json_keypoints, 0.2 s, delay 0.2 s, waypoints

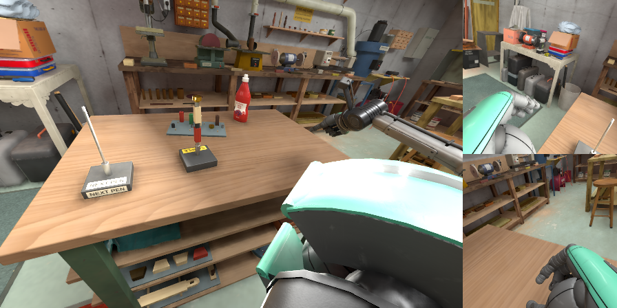R 206 -745 1073, 69 -19 -70, -26 -97 1, 14, tips 15 26 124, 15 67 125, 6 44 74, -10 40 66, -21 39 59. L 453 61 1233, 38 -66 -66, -91 -38 -14, 96, tips 15 12 123, 21 -106 124, 4 -106 125, -13 -107 122, -28 -104 102. Base. Head -52 30. Camera 113 -65 1320, 47 -69 -56, -78 -61 10
{"right": {"points": [123.3, -722.5, 1156.9, 210.3, -728.9, 1072.8, 201.6, -761.7, 1073.1], "thumb": [14.7, 26.4, 124.1], "index": [15.2, 67.2, 125.2], "middle": [6.2, 43.7, 74.1], "ring": [-9.8, 40.4, 66.0], "little": [-21.3, 39.2, 59.5]}, "left": {"points": [407.5, 139.6, 1311.7, 399.6, 39.0, 1224.7, 505.6, 83.0, 1241.5], "thumb": [15.0, 12.0, 123.1], "index": [21.1, -105.6, 124.2], "middle": [4.0, -106.2, 125.3], "ring": [-12.6, -106.9, 121.5], "little": [-28.1, -104.4, 102.2]}, "base": [0.0, 0.0, 0.000], "head": [-0.908, 0.522]}

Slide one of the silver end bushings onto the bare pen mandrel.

{"right": {"points": [119.3, -729.2, 1152.8, 206.5, -735.2, 1068.9, 198.0, -767.7, 1069.2], "thumb": [15.2, 26.4, 124.4], "index": [15.2, 66.6, 125.3], "middle": [6.1, 43.6, 73.4], "ring": [-9.7, 40.1, 66.6], "little": [-21.2, 38.6, 60.2]}, "left": {"points": [403.0, 131.9, 1314.1, 395.5, 31.9, 1226.3, 501.4, 75.8, 1243.8]}, "base": [-31.2, -73.6, 0.231], "head": [-0.907, 0.522]}
